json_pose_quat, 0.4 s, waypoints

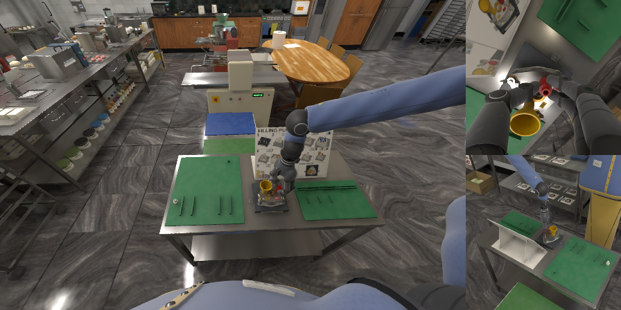R 564 -245 117, -4 0 -100, -87 -50 3, 11, tips 0 -16 176, 15 15 177, -15 19 178. Base. Camera 137 -10 808, 68 -2 -73, -3 -100 0
{"arm": {"position": [0.564, -0.245, 0.117], "rotation": [0.010, 0.866, -0.500, -0.016], "gripper": 0.011, "thumb": [0.000, -0.016, 0.176], "index": [0.015, 0.015, 0.177], "middle": [-0.015, 0.019, 0.178]}, "base": [0.000, 0.000, 0.000]}

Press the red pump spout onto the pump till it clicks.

{"arm": {"position": [0.564, -0.245, 0.114], "gripper": 0.000, "thumb": [0.000, 0.004, 0.167], "index": [0.015, 0.000, 0.171], "middle": [-0.015, -0.002, 0.169]}}
